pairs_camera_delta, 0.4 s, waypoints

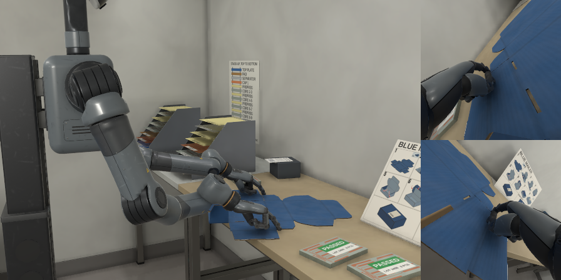R 160 300 1413, 28 96 8, 95 -29 9, 0, tips 35 77 94, 30 111 121, 6 41 65, -13 37 59. L 150 229 1804, 23 90 36, -95 29 -11, 0, tips 35 -77 94, 30 -112 119, 6 -41 65, -13 -37 59. Base. Camera 1344, -2 -98 -18

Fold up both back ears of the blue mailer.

R: position x=+11 y=+16 z=-68 rotation rx=-0.6 ry=-3.1 rz=+0.4 thumb thumb_x=+0 thumb_y=+0 thumb_z=+0 index index_x=+0 index_y=-5 index_z=+1 middle middle_x=+0 middle_y=+0 middle_z=+0 ring ring_x=+0 ring_y=+0 ring_z=+1 | L: position x=-8 y=+16 z=-66 rotation rx=-0.3 ry=+5.4 rz=+2.1 thumb thumb_x=+0 thumb_y=+0 thumb_z=+0 index index_x=-1 index_y=+6 index_z=+3 middle middle_x=+0 middle_y=+0 middle_z=+0 ring ring_x=+0 ring_y=+0 ring_z=+1 | base forward=+0 left=+0 turn_left=-0.1
